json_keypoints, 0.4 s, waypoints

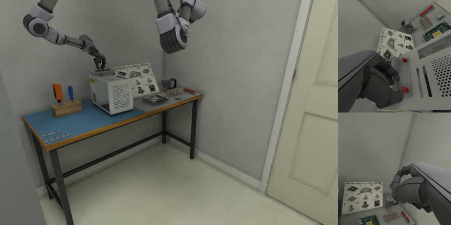R 417 -139 1330, 13 60 -79, 75 46 47, 0, tips 33 78 95, 26 110 121, 5 40 64, -11 38 58, -27 36 55. L 295 414 1069, 5 17 -98, -99 -9 -6, 21, tips 15 -29 124, 22 -65 125, 5 -65 125, -11 -40 66, -27 -38 59. Base. Camera -737 -791 1353, 79 48 -38, 52 -85 1
{"right": {"points": [402.1, -211.2, 1425.2, 409.9, -143.9, 1325.7, 425.0, -134.7, 1335.1], "thumb": [32.6, 78.2, 94.8], "index": [26.4, 109.9, 121.2], "middle": [5.0, 40.1, 63.8], "ring": [-11.3, 37.8, 58.4], "little": [-26.8, 36.1, 54.7]}, "left": {"points": [289.7, 393.7, 1186.6, 275.1, 412.3, 1067.2, 315.5, 415.9, 1069.8], "thumb": [15.5, -29.0, 124.2], "index": [22.0, -64.6, 125.2], "middle": [5.0, -64.8, 124.8], "ring": [-11.3, -40.1, 65.7], "little": [-27.0, -37.6, 59.2]}, "base": [0.0, 0.0, 0.000]}

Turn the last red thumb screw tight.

{"right": {"points": [403.0, -212.4, 1426.0, 410.8, -145.3, 1326.3, 425.9, -136.1, 1335.6], "thumb": [32.8, 78.2, 94.8], "index": [26.0, 110.0, 121.1], "middle": [5.0, 40.2, 64.0], "ring": [-11.1, 37.9, 58.3], "little": [-26.6, 35.4, 55.3]}, "left": {"points": [290.5, 392.1, 1186.5, 276.2, 410.4, 1067.0, 316.7, 414.0, 1069.6], "thumb": [16.0, -28.6, 124.3], "index": [21.7, -64.5, 125.1], "middle": [5.0, -64.7, 124.8], "ring": [-11.5, -40.3, 65.7], "little": [-27.1, -37.3, 59.1]}, "base": [-7.8, 19.6, -0.028]}
